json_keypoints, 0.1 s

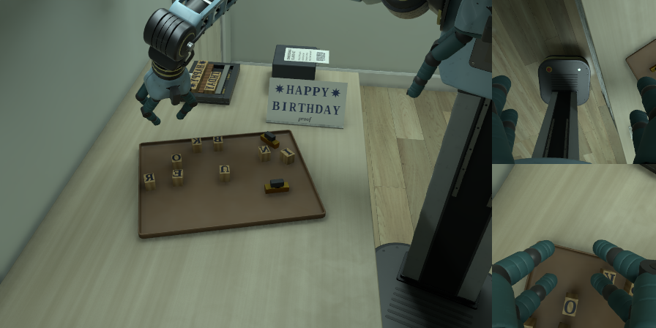R 325 -626 101, -27 -33 -90, -79 62 1, 34, tips 19 -25 131, 19 25 131, -19 25 131, -19 -25 131. L 404 -80 326, 0 0 -100, 0 -100 0, 112, tips 19 66 131, 19 -66 131, -19 -66 131, -19 66 131. Base. Camera 1010 -82 629, -70 -37 -61, -47 88 1
{"right": {"points": [357.5, -586.1, 209.1, 346.7, -642.7, 100.4, 304.0, -609.3, 100.8], "thumb": [18.7, -25.2, 131.0], "index": [18.6, 25.1, 131.2], "middle": [-18.6, 24.7, 131.0], "ring": [-18.6, -25.1, 131.1]}, "left": {"points": [404.3, -80.2, 446.3, 404.1, -145.8, 326.2, 404.1, -14.1, 326.5], "thumb": [18.6, 66.1, 131.0], "index": [18.6, -66.1, 131.0], "middle": [-18.6, -66.1, 131.0], "ring": [-18.6, 66.1, 131.0]}, "base": [0.0, 0.0, 0.000]}

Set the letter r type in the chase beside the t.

{"right": {"points": [380.3, -569.7, 209.1, 397.5, -624.8, 100.5, 344.4, -614.9, 100.5], "index": [18.6, 25.2, 131.2], "middle": [-18.6, 24.9, 131.0], "ring": [-18.6, -25.0, 130.7]}, "left": {"points": [404.1, -80.2, 446.3, 404.0, -145.9, 326.2, 404.0, -14.2, 326.4]}, "base": [0.1, 0.1, 0.000]}
